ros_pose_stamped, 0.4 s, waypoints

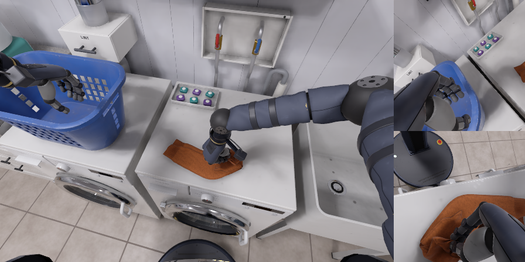R 456 -102 135, 25 -51 -82, -36 74 -57, 0, tips 15 31 124, 21 45 124, 5 44 124, -13 47 121, -28 49 110. L 479 331 407, 0 0 -100, -94 34 0, 32, tips 15 -23 124, 21 -70 125, 4 -70 125, -12 -71 122, -27 -73 109. Base. Head 0 54. Camera 124 1 768, 59 0 -81, 0 -100 0
right_pose: {position: {x: 0.4563, y: -0.1018, z: 0.1348}, orientation: {x: -0.213, y: 0.930, z: -0.291, w: 0.067}}
right_gripper: {position: 0.0000}
right_thumb: {thumb_x: 0.0152, thumb_y: 0.0311, thumb_z: 0.1238}
right_index: {index_x: 0.0211, index_y: 0.0446, index_z: 0.1237}
right_middle: {middle_x: 0.0053, middle_y: 0.0438, middle_z: 0.1236}
right_ring: {ring_x: -0.0129, ring_y: 0.0474, ring_z: 0.1214}
right_little: {little_x: -0.0279, little_y: 0.0493, little_z: 0.1097}
left_pose: {position: {x: 0.4794, y: 0.3315, z: 0.4068}, orientation: {x: 0.576, y: -0.817, z: 0.001, w: 0.001}}
left_gripper: {position: 0.0320}
left_thumb: {thumb_x: 0.0146, thumb_y: -0.0234, thumb_z: 0.1243}
left_index: {index_x: 0.0209, index_y: -0.0705, index_z: 0.1253}
left_middle: {middle_x: 0.0039, middle_y: -0.0705, middle_z: 0.1254}
left_ring: {ring_x: -0.0124, ring_y: -0.0707, ring_z: 0.1217}
left_little: {little_x: -0.0275, little_y: -0.0727, little_z: 0.1090}
base: {forward: 0.0000, left: 0.0000, turn_left: 0.000}
head: {pan: -0.001, tilt: 0.941}

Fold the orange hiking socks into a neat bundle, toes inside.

right_pose: {position: {x: 0.4554, y: -0.1022, z: 0.1341}, orientation: {x: -0.213, y: 0.930, z: -0.291, w: 0.067}}
right_gripper: {position: 0.0257}
right_thumb: {thumb_x: 0.0150, thumb_y: 0.0254, thumb_z: 0.1244}
right_index: {index_x: 0.0204, index_y: 0.0679, index_z: 0.1255}
right_middle: {middle_x: 0.0042, middle_y: 0.0672, middle_z: 0.1251}
right_ring: {ring_x: -0.0123, ring_y: 0.0648, ring_z: 0.1217}
right_little: {little_x: -0.0281, little_y: 0.0680, little_z: 0.1096}
left_pose: {position: {x: 0.4791, y: 0.3308, z: 0.4071}, orientation: {x: 0.576, y: -0.817, z: 0.001, w: 0.001}}
left_gripper: {position: 0.0321}
left_thumb: {thumb_x: 0.0148, thumb_y: -0.0233, thumb_z: 0.1243}
left_little: {little_x: -0.0274, little_y: -0.0728, little_z: 0.1090}
